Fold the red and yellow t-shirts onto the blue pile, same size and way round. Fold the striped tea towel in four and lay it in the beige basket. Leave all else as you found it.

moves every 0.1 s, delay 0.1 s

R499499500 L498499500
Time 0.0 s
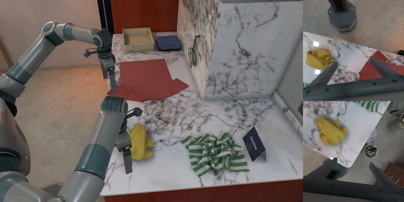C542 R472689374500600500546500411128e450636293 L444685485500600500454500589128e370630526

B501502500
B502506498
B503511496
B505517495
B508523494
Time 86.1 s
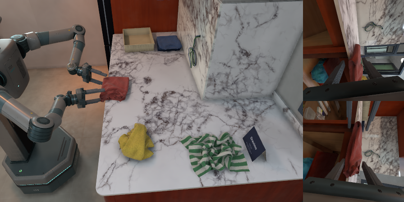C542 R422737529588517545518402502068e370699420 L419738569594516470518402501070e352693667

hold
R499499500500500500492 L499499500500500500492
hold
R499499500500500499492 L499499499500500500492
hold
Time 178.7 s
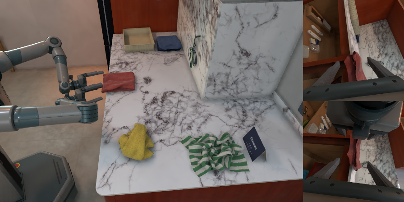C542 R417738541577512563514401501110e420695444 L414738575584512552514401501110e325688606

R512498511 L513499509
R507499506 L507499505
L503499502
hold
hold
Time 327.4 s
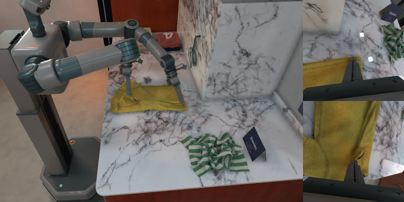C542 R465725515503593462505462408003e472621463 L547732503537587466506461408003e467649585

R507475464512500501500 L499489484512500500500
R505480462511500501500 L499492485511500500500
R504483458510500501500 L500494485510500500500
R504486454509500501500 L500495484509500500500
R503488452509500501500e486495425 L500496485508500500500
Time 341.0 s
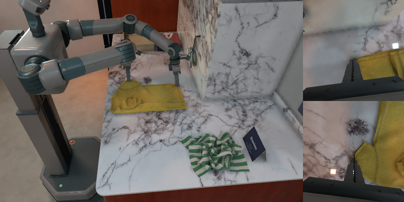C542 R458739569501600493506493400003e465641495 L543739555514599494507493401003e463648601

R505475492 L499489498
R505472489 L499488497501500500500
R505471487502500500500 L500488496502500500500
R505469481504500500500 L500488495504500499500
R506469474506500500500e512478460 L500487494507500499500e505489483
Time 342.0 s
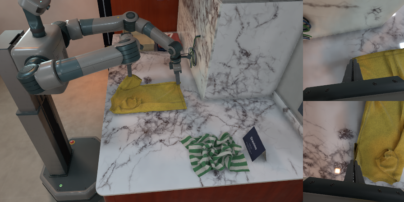C542 R464717552501600506506506400003e473625464 L544731551515599506507505400003e466641592

R502499457510500501500e507506434 L499498488510500499500
R502501456510500501500e504509433 L500498487510500499500
R502502456510500501500e501513432 L500498487510500499500
R501504457510500501500e497514433 L499499487510500499500
R501507458511499501500e493517432 L499500487510501499500
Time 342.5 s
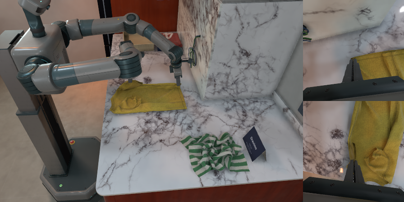C542 R465717534499598521506521402003e475628436 L544731546516597520507519402003e468640580

R500512459511499501500e490521433 L499502488510501499500
R501516460511500501500e487527434 L499504488510501499500
R500519462510500501500 L499506489510500499500
R500521465510500501500 L499507490510500499500
R499522469509500501500 L500506491509500499500
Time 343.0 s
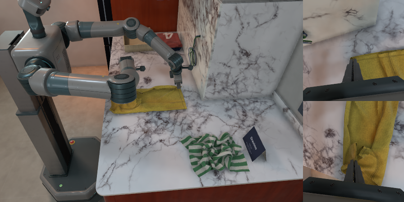C542 R466723516498593536506536407003e469639408 L545733541517593534506533406003e469643566

R499523473508500500500 L499506492508501499500
R499521480507500500500 L499505495507501499500
R498517486505500500500 L498504497506501499500
R498510493 L499501499
R498505497
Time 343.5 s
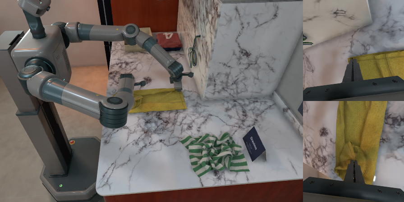C542 R466732506497589546506546411003e463648394 L545735538518588544506543410003e469647558

hold
hold
hold
hold
R499499501501500500500
L498499501
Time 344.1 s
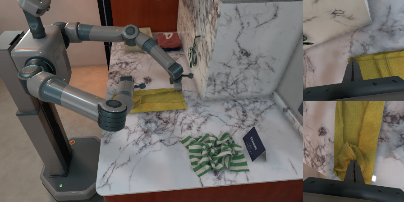C542 R466733506497589546506546412003e463649394 L545736538518588544506544410003e468647557

L498499502
R499499501 L498499503
hold
hold
hold
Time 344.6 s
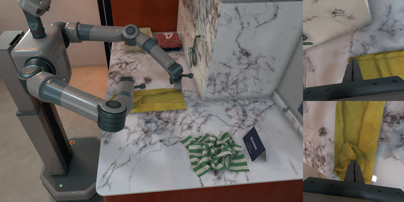C542 R466733506497588547505547412003e463649393 L545736538518588544506544410003e469647558

hold
R496499498 L499499499
R494499496 L499499496
R492500493 L499500494
R491500493 L499500494
R491500493 L499500494
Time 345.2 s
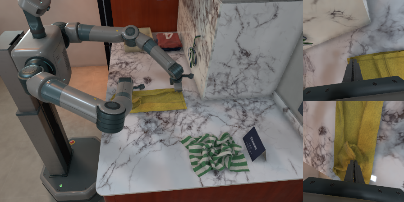C542 R464733504497588547506547412003e461649391 L545736536518588544506544410003e468648556

R492500493 L499499495
R494500496 L499499497
R496499498
hold
hold
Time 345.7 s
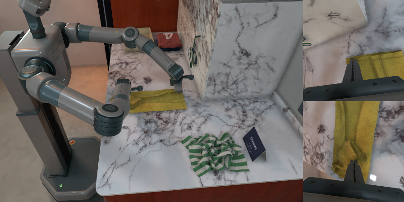C542 R462733501497588547506547412003e460649389 L545736535518588544506544410003e468649554

hold
hold
hold
R498499502
hold
hold
R499500502
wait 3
R498498501499500500516 L498498501499500500516
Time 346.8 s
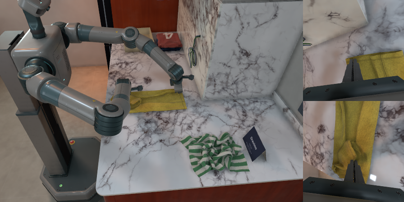C542 R462733502497588547506547412003e460650389 L545736535518588544506544410003e468649554

R498498500498500500500 L498497500
R499498500497500499500 L498496500497500500500
R499498499497500499500 L498495499496500500500
R499498497495500499500 L499496498495499500500
R499498495493500500500 L499497495493499499500
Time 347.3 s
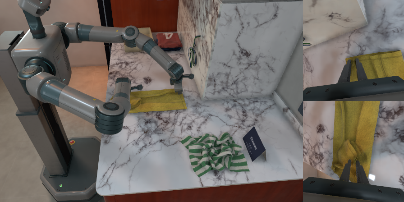C542 R462733501497590544506544410019e461648391 L545735534518589541506541409019e468647556

R499500489488500500500 L499500489489500499500
R498501482483500499500 L499501484484500499500
R497501476479500499500e513475527 L500502480481500499500
R497500473478500498500 L500501479480499499500
R498497477480500498500 L499498484482496499500
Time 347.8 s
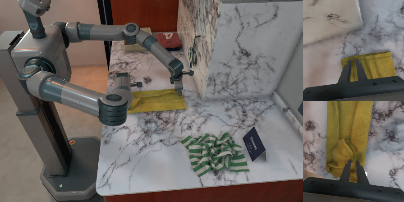C542 R462733495498597524506524403019e465640399 L546736528519595523507522403019e469646565

R499491484483500499500 L499493491485491500500
R501478491487500499500e507487519 L498484497488486502500e500496509
R503466495490500500500e502469517 L498476500490483503500e501492505
R502463497493500500500 L498472502492484503500e501491501
R502466498495500500500 L497475502494487503500e500493500
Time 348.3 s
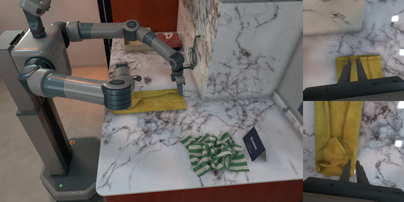C542 R463726489500600503506503400019e467628407 L546730525516599507523503403019e469644571

R500478500 L498483502497492502500
L498492502
L499497501500499500500
R500499500
hold
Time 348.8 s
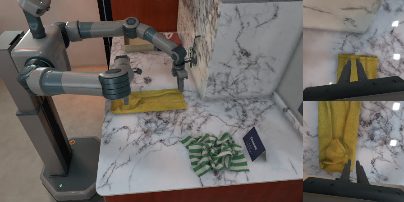C542 R463719488500600500506500400019e467624408 L546725525513599504532500405019e468642572

hold
R499499511499499498500 L498499502499496500519
R500499522498497497500 L498499503498491501500
R500501538496495496500 L498499505496485502500
R499502548495493496500 L499499507495481503500
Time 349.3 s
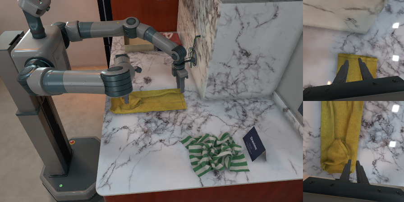C542 R464719494503600498509498400019e469623416 L546725526512599504541499409038e468642572

R498504552494492495500 L498499508494478504500
R498505550495492494500e510498569 L498499509494477504500
R498506544495492494500 L497499509495477504500
R497507539495492494500 L497499509495477504500
R497511534496494496500 L498499509495477504500e499504500
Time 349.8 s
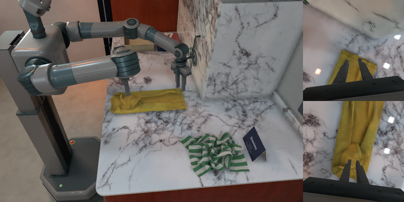C542 R463721515511599490520488403019e474622445 L545725529506600498569495427038e469644574

R496516530498496497500 L498499510494476504500
R496522527 L498499511494476503500
R495526524 L498500510495477503500
R495525519 L498500510495477504500
R493521512 L498500509495477504500
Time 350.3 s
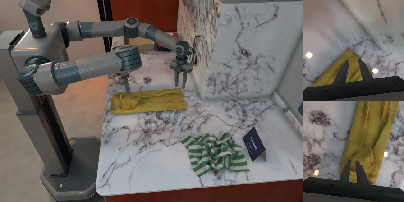C542 R462731526513598488523486404019e474629460 L545725534502600491590494456038e468645578

R491514505 L497501509495479504500
R486509501 L497501508495480503500
R481504498 L497501508495481503500
R477502496 L498502507495482503500e500504507
R474501494 L498502505496482503500
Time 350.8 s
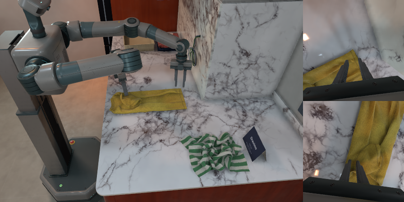C542 R456735527514598489523486404019e474632463 L545727537501599484599497486038e467647584

R473501493e499501505 L499502505496482503500
R472500493e498499508 L498502502497485502500
R473499493 L498503501497489501500
R479495493 L498502500498494501500
R486490492 L498502500
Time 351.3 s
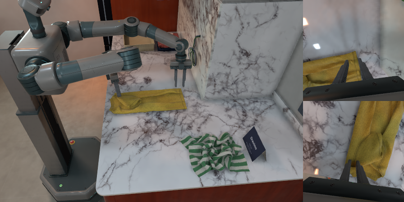C542 R445735524514598489523486404019e474632466 L545728539501598479600500506038e467647588

R494479491 L498502499500499500500
R501469489
R506465489
R507467491
R505478494
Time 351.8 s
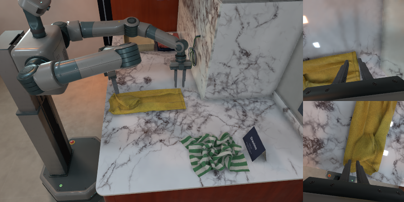C542 R445724520514598489523486404019e473623460 L545729539502598479600500507038e467648588

hold
hold
hold
hold
hold
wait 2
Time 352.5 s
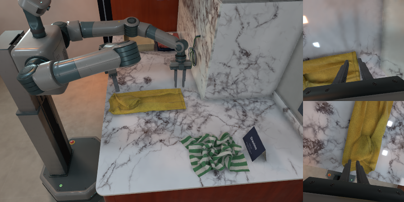C542 R446721520514598489523486404019e473621459 L545729539502598479600500507038e467648588

R499499498 L499499498
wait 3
R499500499
hold
hold
R509496494500496500519
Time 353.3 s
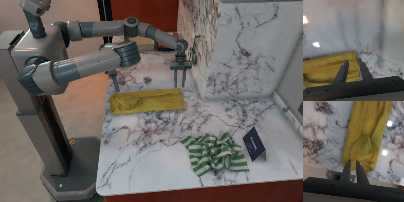C542 R446721520514598489523486404019e473621458 L545729539502598479600500507038e467648587

R521492487501492500500
R537487479502486500500
R548485473503481501500
R555486470503478501500e496497433
R557488471503477501500e494501437
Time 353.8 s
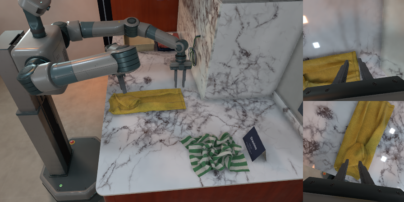C542 R462717512514599495543489410038e473620439 L545729538502598479600500507038e467648587

R558491473503477500500e492503445
R557492477503477500500 L498498500
R557494481503477500500
R557496485503477500500
R557498489503477500500
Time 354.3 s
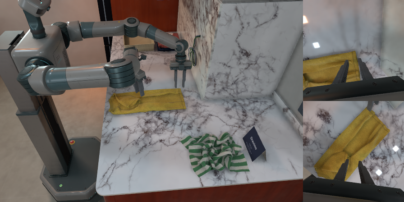C542 R487714502513599504571494430038e470623419 L545729538502598479600500507038e467648587

R557499493503477500500
R557500498503477500500e503517498
R556503501503477499500e506519507
R556506503503476499500e507522511
R555511504503476500500e509527518
